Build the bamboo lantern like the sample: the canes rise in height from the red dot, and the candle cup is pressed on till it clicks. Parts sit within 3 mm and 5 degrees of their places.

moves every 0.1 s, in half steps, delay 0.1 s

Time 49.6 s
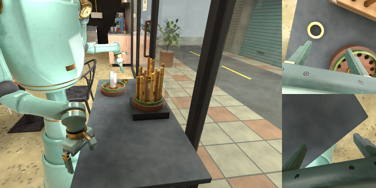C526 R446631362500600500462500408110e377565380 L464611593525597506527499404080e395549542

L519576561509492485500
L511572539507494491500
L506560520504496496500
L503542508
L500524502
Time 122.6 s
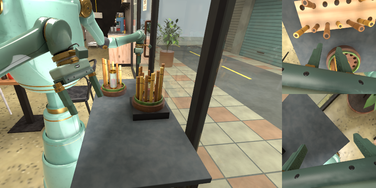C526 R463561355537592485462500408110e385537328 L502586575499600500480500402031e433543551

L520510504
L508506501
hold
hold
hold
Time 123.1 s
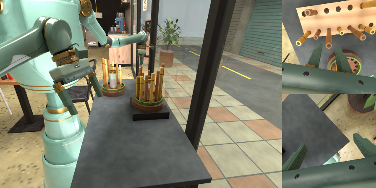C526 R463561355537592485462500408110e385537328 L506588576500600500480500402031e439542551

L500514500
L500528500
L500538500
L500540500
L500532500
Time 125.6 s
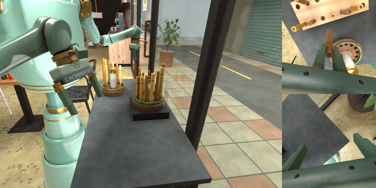C526 R463561355537592485462500408110e385537328 L490576568502600501461502408016e423541555

L412492457498538502500e412488505
L415512458498536502500e420510478
L423526464498530502500e427516468
L444530472498518502500e444508476
L467530483
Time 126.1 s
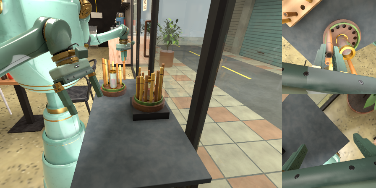C526 R463561355537592485462500408110e385537328 L469577558501600501435501424016e400540554

L483536493
L496540498
L500534498
L500524498
L498514500
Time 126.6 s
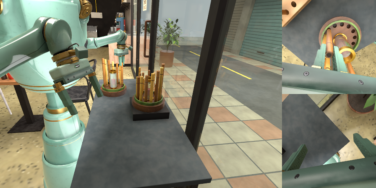C526 R463561355537592485462500408110e385537328 L466586556501600500434501425016e395545547

hold
hold
hold
hold
hold
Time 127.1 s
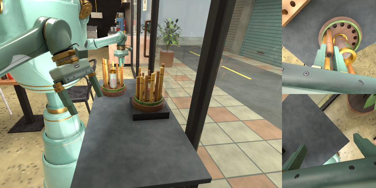C526 R463561355537592485462500408110e385537328 L466588557501600500434501425016e395546546

L500502500
L502506502
L502508502
L500508500
L498510500
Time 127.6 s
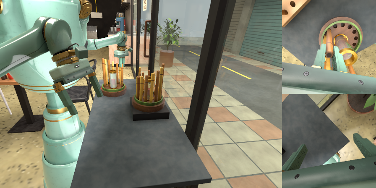C526 R463561355537592485462500408110e385537328 L466589557501600500434501425016e395547545

L498510500e501510486
L500510500
L500510500
L500510500
L500510500
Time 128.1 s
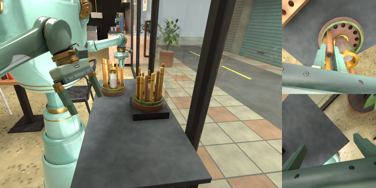C526 R463561355537592485462500408110e385537328 L466592557501600500434501425016e396549542

L500510500
L498510500
L500510500
L500510500
L500510500
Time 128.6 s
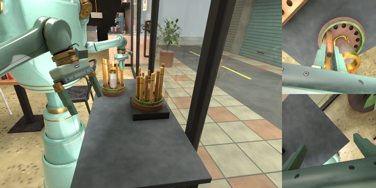C526 R463561355537592485462500408110e385537328 L466595557501600500434501425016e396550541

L500510500
L500510500
L500510500
hold
hold
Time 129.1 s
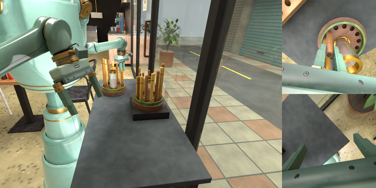C526 R463561355537592485462500408110e385537328 L466598557501600500434501425016e396551539

L498500500
hold
hold
hold
L500500500500500500515
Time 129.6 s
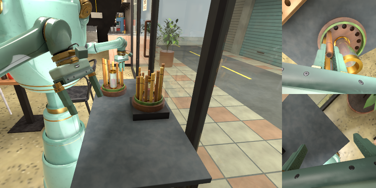C526 R463561355537592485462500408110e385537328 L466598557501600500434501425016e396551539

L500500500500500500508
hold
hold
L500488500
L500466500e501492514
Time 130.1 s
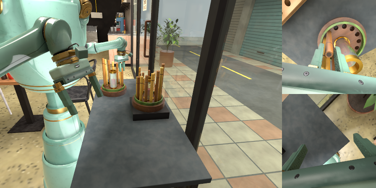C526 R463561355537592485462500408110e385537328 L466598557501600500434501425024e396551539

L502456500e502486520
L506462500e506484524
L524464496500500500507
L551458490
L579460486
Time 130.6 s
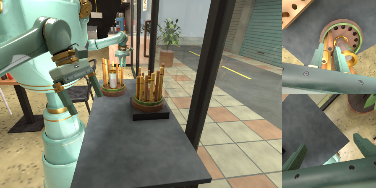C526 R463561355537592485462500408110e385537328 L470587556501600501434501425024e398548545

L597470482e596478543
L605486480e606490522
L608502476e606498500
L608514476e605504484
L609518478e604504472
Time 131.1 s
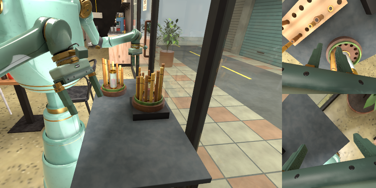C526 R463561355537592485462500408110e385537328 L496583551500600500434501425031e422543553

L609520478500502498500e603502462
L608520476500502498500e603498452
L598520476
L585520479
L563516485
